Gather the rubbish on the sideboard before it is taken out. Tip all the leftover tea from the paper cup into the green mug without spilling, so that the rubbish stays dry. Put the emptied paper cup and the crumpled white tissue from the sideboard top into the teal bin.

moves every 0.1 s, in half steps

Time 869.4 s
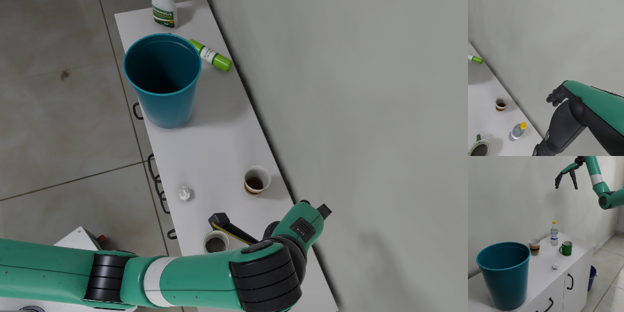C565 R542668284500600500576500565119t521486652i530630654m506630655

hold
R501502502502502499500t500501500i500499500
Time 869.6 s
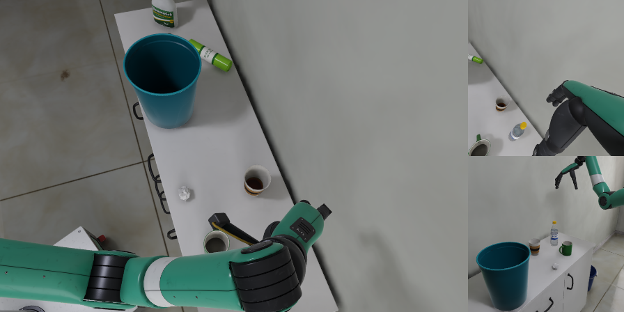C565 R542668284500600500576500565119t521486652i530630654m506630655

R502506503502502496500t500508502i500495501m500497500
R505516509505506490500t500502501i500498501
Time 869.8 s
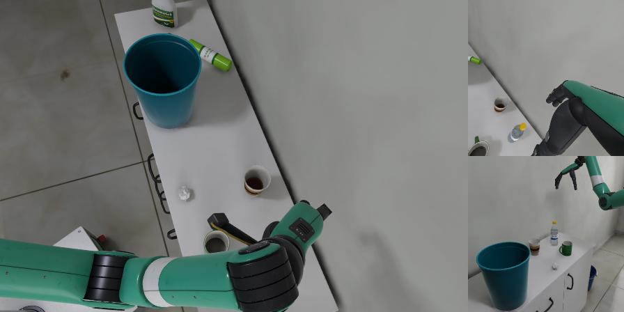C565 R543669285502600501577497564116t521491653i530626654m506629654

R507524515510510485500t500501500i500499500m500497500
R508536521512514481500
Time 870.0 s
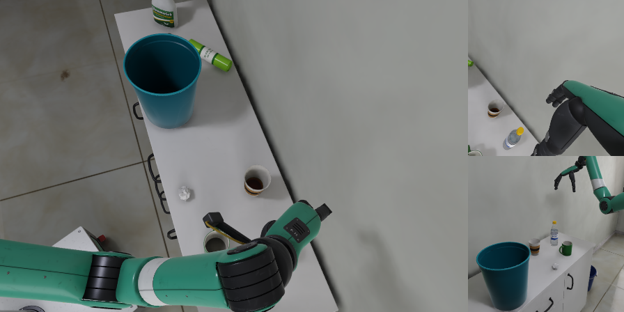C565 R544672287509599505579490560116t521490653i530626654m506627654

R508546525514520477500
R506554529516522476500
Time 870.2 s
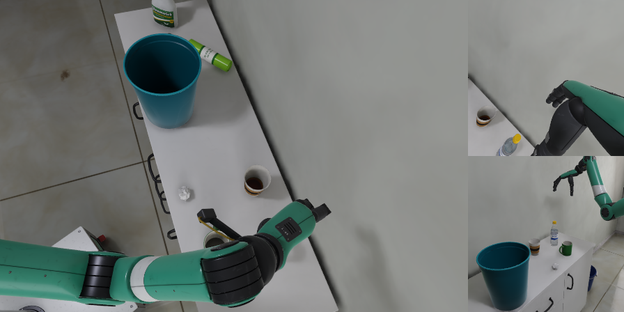C565 R545678290518598510583479552116t521490653i530626654m506627654

R503558531516524476500
R499562533516526476500
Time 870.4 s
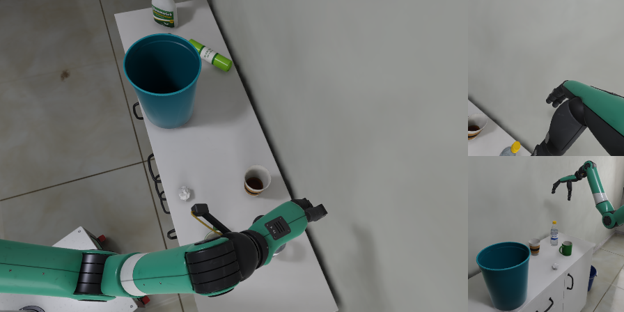C565 R546684294528595514585469543116t521490653i530626654m506627654

R495564538517526478500
R490568537517528482500
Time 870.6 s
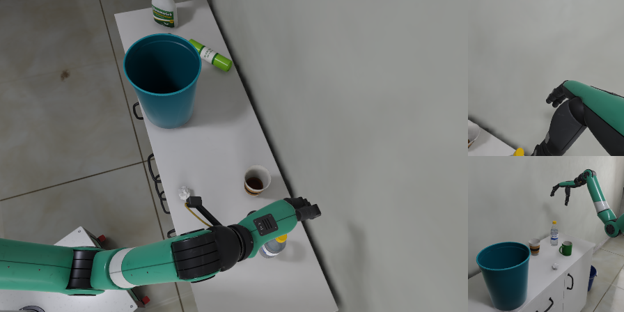C565 R546691298537591517586460531116t521490653i530626654m506627654

R486572539519530486500
R482576539521530488500
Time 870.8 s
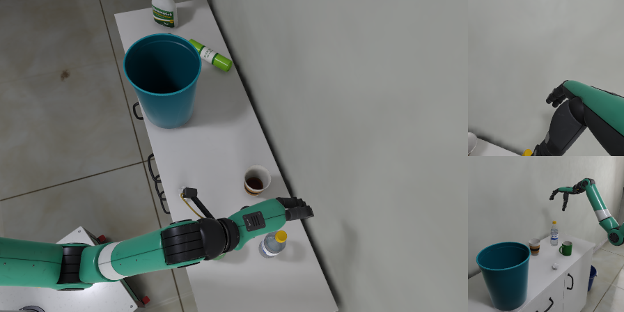C565 R544699302543588519587454518116t521490653i530626654m506627654

R478578541520528490500
R476582541522528494500
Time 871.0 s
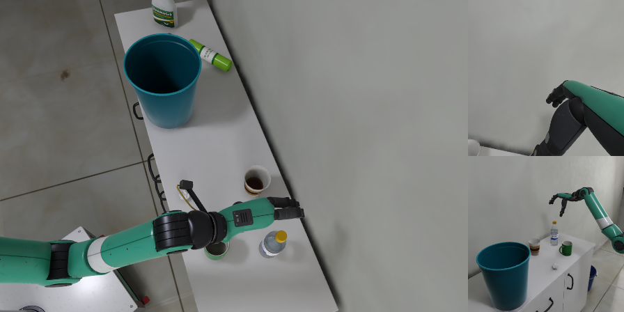C565 R542707307548585521586450505116t521490653i530626654m506627654

R473584540523528495500
R473584540524526497500
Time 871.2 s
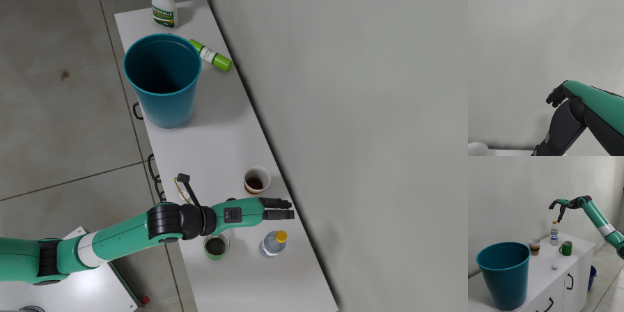C565 R539717311552582523585449491116t521490653i530626654m506627654

R473582540526524501500
R471582537527522502500
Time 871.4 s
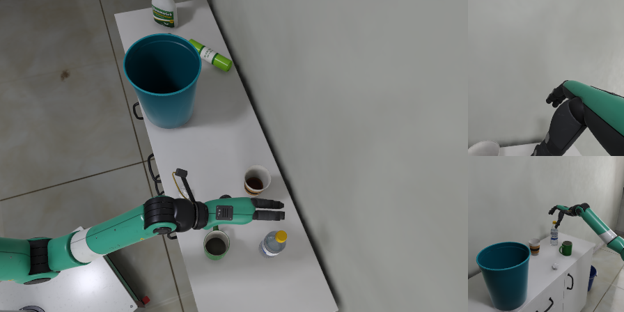C565 R536726316554580527584451478116t521490653i530626654m506627654

R471578534528520504500
R474576534529520506500
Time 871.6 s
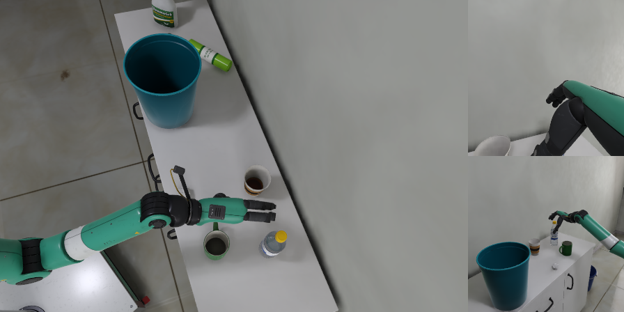C565 R533734320555578531583455466116t521490653i530626654m506627654

R476574533527520507500
R475574532530518507500
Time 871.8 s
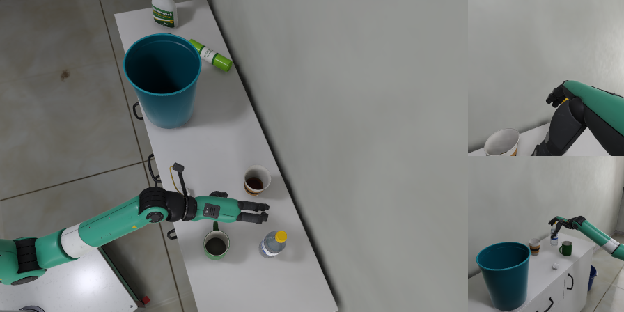C565 R530742324555575535581462456116t521490653i530626654m506627654

R476570531532518506500
R483568529533518508500
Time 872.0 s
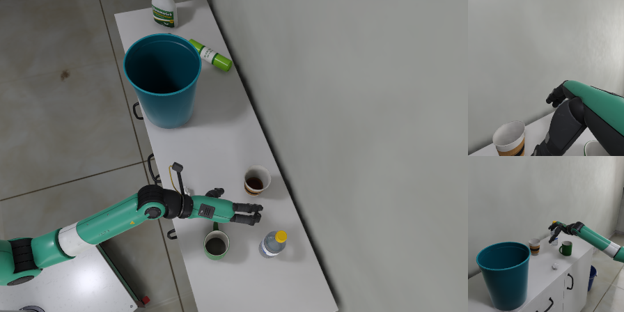C565 R528750327556572541578470446116t521490653i530626654m506627654

R487560529533518508500
R492552526533518508500
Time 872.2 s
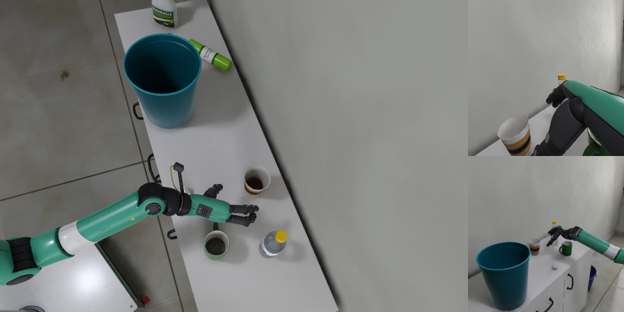C565 R527755330557569545576477439116t521490653i530626654m506627654

R497546523532516506500
R504538519529514506500
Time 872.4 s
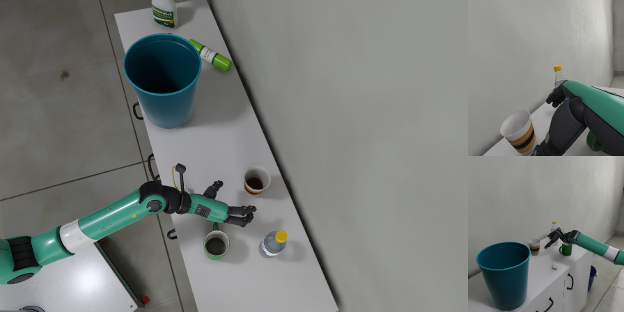C565 R527761333559564550571489431116t521490653i530626654m506627654

R505528516525512506500
R505518511518510503500
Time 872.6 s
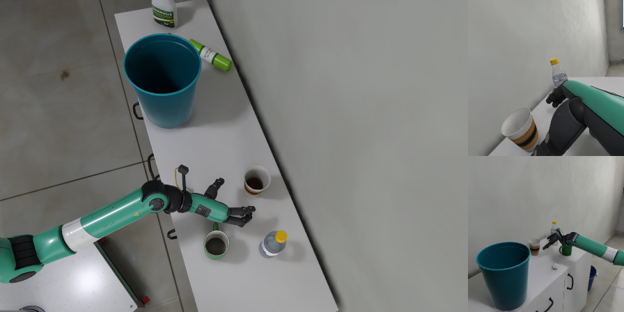C565 R527764335560560553568497427116t521490653i530626654m506627654

R504510507511508503500
R502506503505504501500
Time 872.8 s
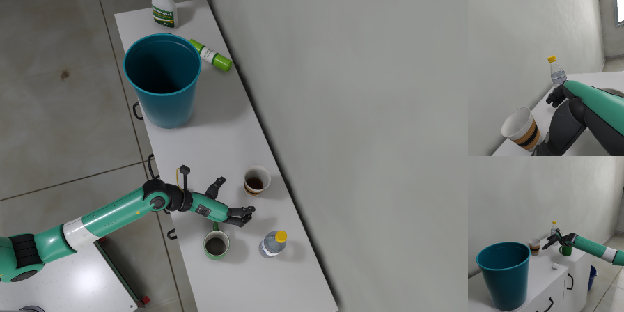C565 R528764335561558554567500425116t521490653i530626654m506627654

hold
R500500500
hold
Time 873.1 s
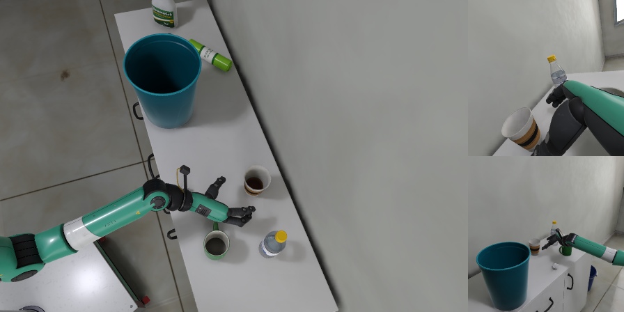C565 R528764336561558554566500425116t521490653i530626654m506627654

Rt500501501i500499501
R504504502t500509501i500492501m500494500
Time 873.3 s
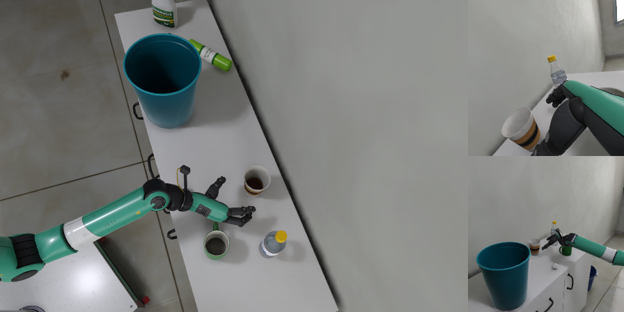C565 R528765336561558554566500425115t521491653i530626655m506626654

R510508508t500514500i500487500m500488500
R520518518t500511500m500488500
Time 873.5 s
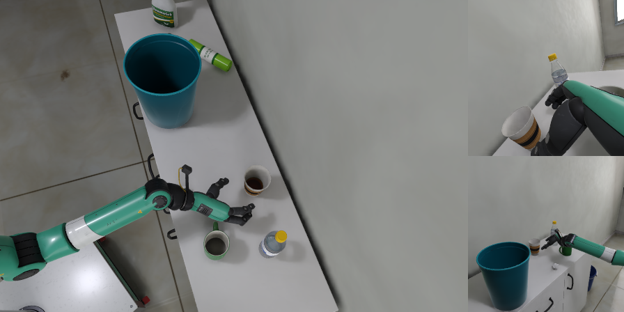C565 R530766337561558554566500425094t522502654i530615655m506618654

R532528530t500504499i500492499m500489500
R542538538t500507500i500496500m500496500
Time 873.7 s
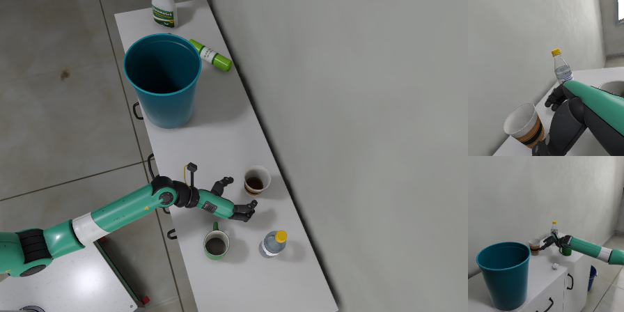C565 R534770341561558554567500425087t522504653i530611654m506611654

R547542542t500503500
R544542541t500506500i500496500m500498500
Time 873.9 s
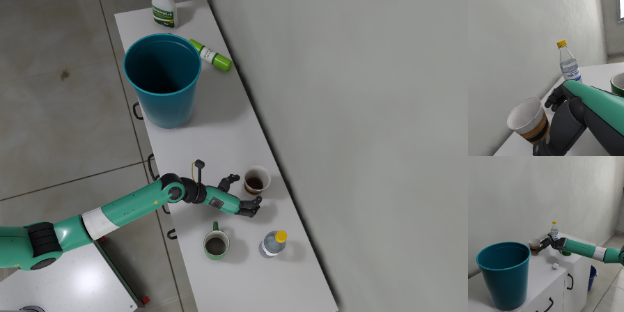C565 R539775345561558554567500425083t522507653i530610655m506611654

R538538535t500499500i500499500m500498500
R529528525
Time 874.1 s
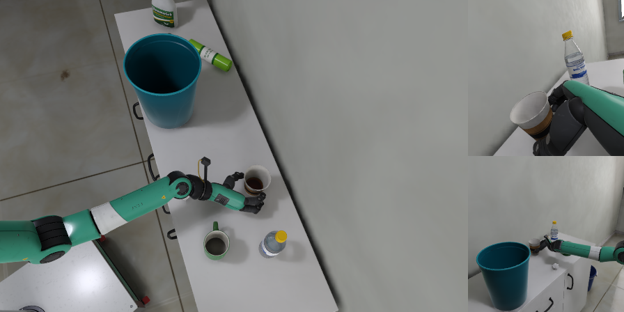C565 R543779349561558554567500425080t522508653i530608655m506610654

R519518516
R511510510i500501500
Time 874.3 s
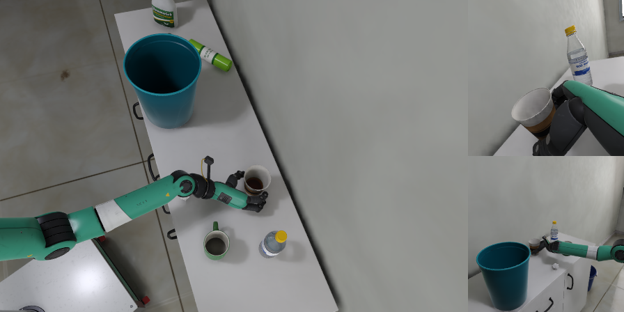C565 R545780350561558554567500425082t522507653i530609655m506610654

hold
hold
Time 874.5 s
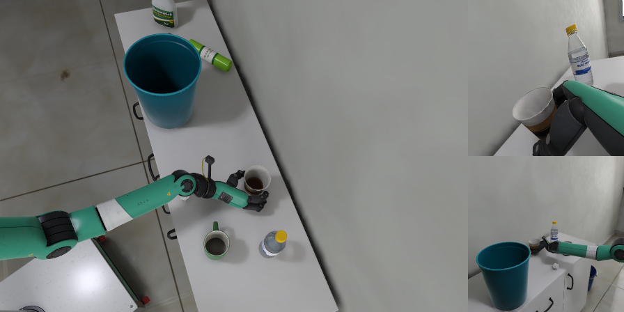C565 R545780351561558554567500425082t522506653i530609655m506610654

Rt500501500i500499500
Rt500505500i500495500m500495500
hold
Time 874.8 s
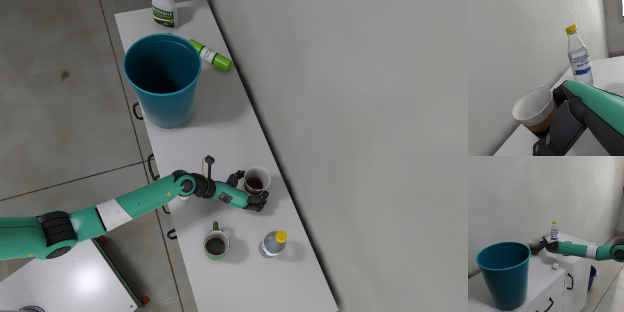C565 R545780351561558554566500425079t522508653i530607655m506608654

Rt500505500i500495500m500495500
Rt500504500i500495500m500495500
